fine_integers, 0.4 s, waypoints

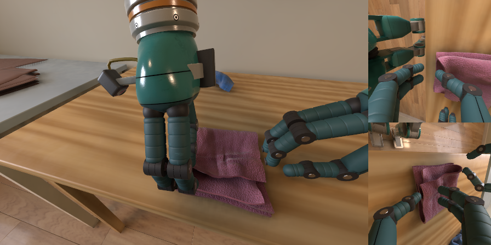R 332 -91 71, 1 60 -80, 0 80 60, 30, tips 0 -24 145, 12 23 146, -12 22 146. L 284 42 76, -27 -20 -94, 96 -3 -27, 20, tips 0 19 145, 12 -18 146, -12 -19 146. Base. Head 14 39. Camera 191 21 230, 75 19 -63, 25 -97 0
33181,-9142,7143,21,29746,9879,2955,0,-2401,14532,1152,2282,14631,-1152,2247,14637,28370,4206,7617,-21537,-21566,5190,2029,0,1900,14521,1151,-1822,14638,-1152,-1856,14649,0,0,0,2489,6812

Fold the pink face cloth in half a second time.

34216,-9748,6462,18,28350,13195,3011,0,-2398,14515,1151,2313,14640,-1152,2277,14645,27422,1270,5383,-21307,-21240,5635,2333,0,2088,14589,1152,-1979,14695,-1151,-1994,14695,-4,1,0,2477,6801
